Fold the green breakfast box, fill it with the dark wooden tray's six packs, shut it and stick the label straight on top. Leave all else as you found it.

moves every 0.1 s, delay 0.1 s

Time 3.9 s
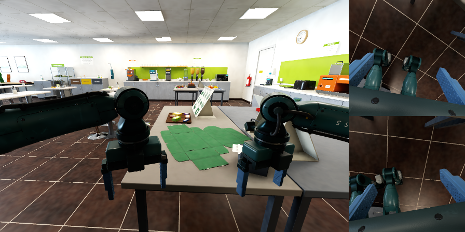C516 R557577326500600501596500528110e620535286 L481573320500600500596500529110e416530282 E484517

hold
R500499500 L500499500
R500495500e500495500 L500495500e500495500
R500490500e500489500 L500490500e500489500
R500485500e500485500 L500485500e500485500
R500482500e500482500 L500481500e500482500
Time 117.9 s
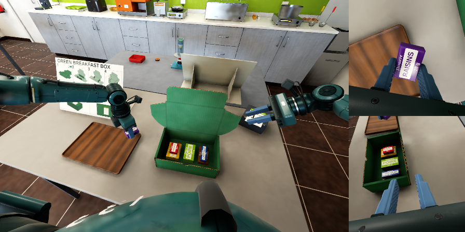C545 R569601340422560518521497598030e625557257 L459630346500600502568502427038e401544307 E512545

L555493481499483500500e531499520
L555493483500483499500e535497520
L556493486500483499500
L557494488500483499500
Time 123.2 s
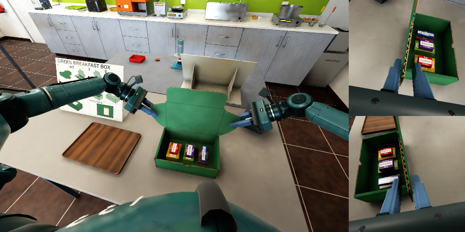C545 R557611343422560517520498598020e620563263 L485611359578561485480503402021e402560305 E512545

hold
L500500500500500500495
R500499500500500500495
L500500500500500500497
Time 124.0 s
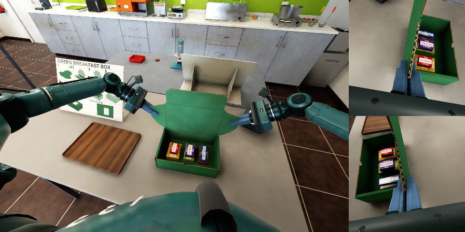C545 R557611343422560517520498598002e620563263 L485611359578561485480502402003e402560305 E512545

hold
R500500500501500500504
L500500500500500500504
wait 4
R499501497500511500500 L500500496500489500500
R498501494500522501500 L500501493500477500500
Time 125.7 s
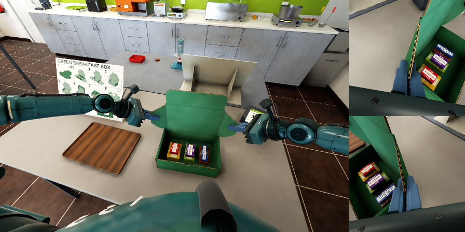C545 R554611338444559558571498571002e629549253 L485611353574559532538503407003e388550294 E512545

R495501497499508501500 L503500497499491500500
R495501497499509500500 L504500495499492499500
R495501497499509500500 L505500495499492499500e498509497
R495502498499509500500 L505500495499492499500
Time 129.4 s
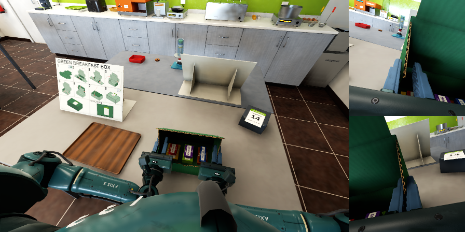C545 R542621324523497597597505477003e599600253 L491622335516497599599496484021e411596287 E512545

L494501468
L492502469499501502506e494503490
R502503501 L479508483494507508500e473482496
L464514501488514516505e450457499
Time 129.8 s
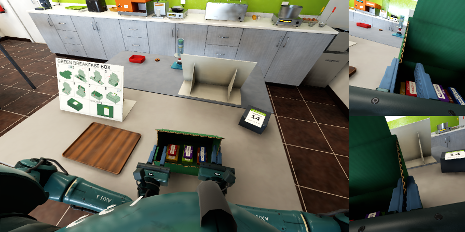C545 R542621324523497597597505478003e599599253 L488622322519499598598499481030e405594284 E512545

L463508512485517520500e445441500
L473496517484518521506
L487482521485518520500
L498473523487516518500
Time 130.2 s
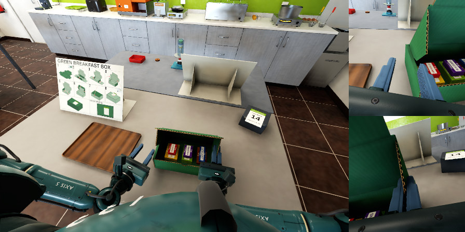C545 R542621324523497597597505478003e599599253 L474623328539529588587520455042e385568283 E512545

L504469523488515516505
L505472520489513513500
L504475518490512512500
L504477517491511512506
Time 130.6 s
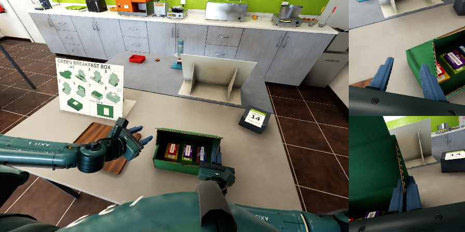C545 R542621324522497597597505478003e599599253 L475610337546553571569529434047e381553283 E512545

L504476517491511512500e504474512
L504477516491511512500e507471516
Re499501500 L504476516491511512506e511470517
L513477511489514515500e521470526
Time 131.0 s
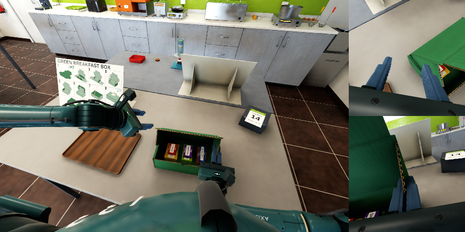C545 R542621324522497597597505478003e599599253 L477600345546570555551530420057e384541289 E512545

L524478504486517519505e534469537
L536483493484519521500e547468543
L545489482484519521506e560471544
L549492478484519521500e569475540
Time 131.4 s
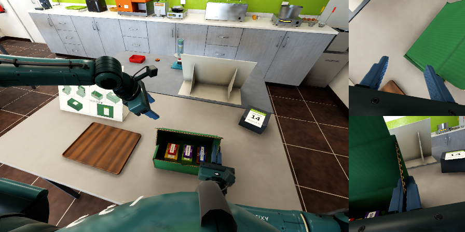C545 R542621324523497597597505478003e599599253 L489591344534590528521521405068e404528307 E512545

L549493478484518521506
L549492478485518520500
L548492478485518519500
L532502483490513513500
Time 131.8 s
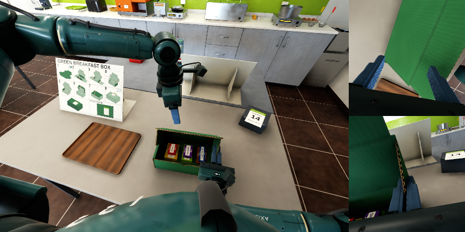C545 R542621324522497597597505478003e599599253 L511587334507600499489499401076e438522318 E512545

L512516489495505506500
L499524493e504508502
L497524493e498506501
L498523490500500499500
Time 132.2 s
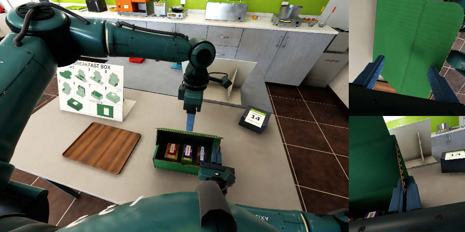C545 R542621324523497597597505478003e599600253 L516594328497600491482491402076e444525320 E512545

L498523489499500500497
L498525492
L499527498500500500489
L499527504500500500500
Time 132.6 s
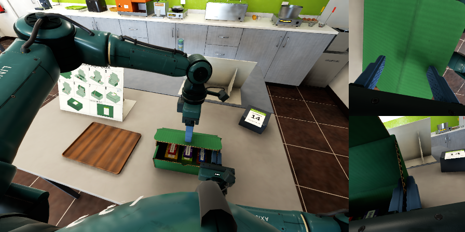C545 R543622324523497597597504477003e599599253 L516603324497599489482488402069e444530321 E512545

L500525509499500500488
L501519510505500499500e504505501
L500515508513499498487e499493499
L500513507517499497500
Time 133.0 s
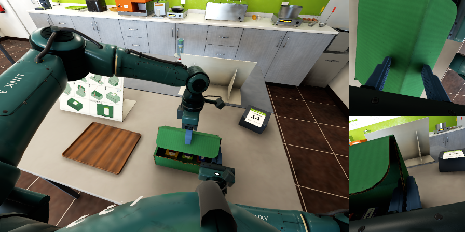C545 R543623324524498597597503476003e599600253 L516610327498600493481492402051e445532321 E512545

L500511505517500497500
L499508503511500498500
L499505501504500499507
L499503500496499500500
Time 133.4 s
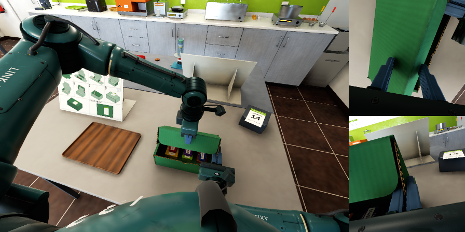C545 R543622324524498597597503476003e599600253 L516611329502599513481513403044e445529320 E512545

L499502498489499502513
L499500498486500503500
L499498497485500502508
L499497496485499502500
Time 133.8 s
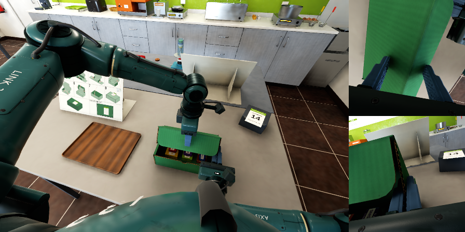C545 R543622324524498597597504476003e599599253 L516611328499600497481497402064e445533321 E512545

L499496496486499502500
L500498497490500502500
L500500498
hold
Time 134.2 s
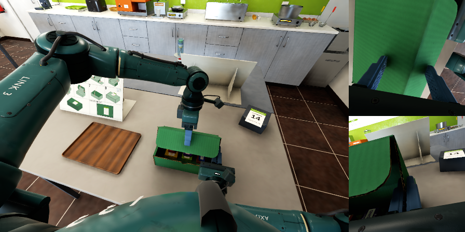C545 R543622324524498597597504476003e599599253 L516610327496598480482479404068e447535321 E512545

hold
R500500500500500500513
hold
R500499500
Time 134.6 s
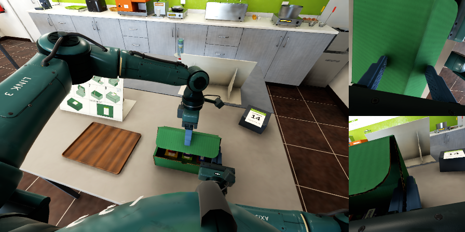C545 R543622324523498597597504477008e599599253 L516610326496598480482479404068e447535321 E512545

R500499500
R500500499500500500505
R498500489
R494501476500500500503
